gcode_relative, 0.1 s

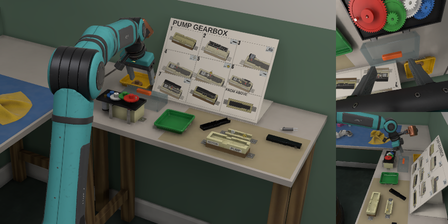R 838 316 109, 35 5 -93, -13 99 0, 70. Camera -618 -743 986, 73 47 -49, 56 -83 3

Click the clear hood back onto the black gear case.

G91 G1 X0.5 Y0.5 Z-4.7
